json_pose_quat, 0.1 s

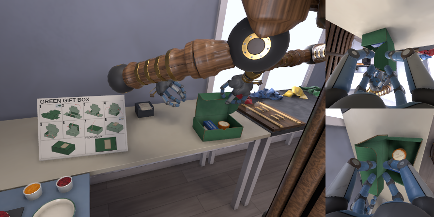R 538 -126 232, 55 -3 -83, -52 77 -37, 34, tips 0 -28 178, 26 0 178, 0 26 178, -31 0 178. L 662 131 200, -41 -65 -64, 84 1 -54, 50, tips 0 35 179, 35 0 179, 0 -34 179, -34 0 179. Base. Camera -253 597 632, 84 -32 -44, -34 -94 4
{"right": {"position": [0.538, -0.126, 0.232], "rotation": [0.266, -0.321, 0.902, -0.113], "gripper": 0.034, "thumb": [0.000, -0.028, 0.178], "index": [0.026, 0.000, 0.178], "middle": [0.000, 0.026, 0.178], "ring": [-0.031, 0.000, 0.178]}, "left": {"position": [0.662, 0.131, 0.200], "rotation": [0.049, 0.563, 0.709, -0.421], "gripper": 0.050, "thumb": [0.000, 0.035, 0.179], "index": [0.035, 0.000, 0.179], "middle": [0.000, -0.034, 0.179], "ring": [-0.034, 0.000, 0.179]}, "base": [0.000, 0.000, 0.000]}

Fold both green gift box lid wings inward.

{"right": {"position": [0.523, -0.134, 0.237], "rotation": [0.243, -0.345, 0.905, -0.050], "gripper": 0.055, "thumb": [0.000, -0.041, 0.178], "index": [0.034, 0.000, 0.179], "middle": [0.000, 0.035, 0.179], "ring": [-0.037, 0.000, 0.178]}, "left": {"rotation": [0.048, 0.563, 0.710, -0.421], "index": [0.034, 0.000, 0.179], "middle": [0.000, -0.035, 0.179], "ring": [-0.035, 0.000, 0.179]}}
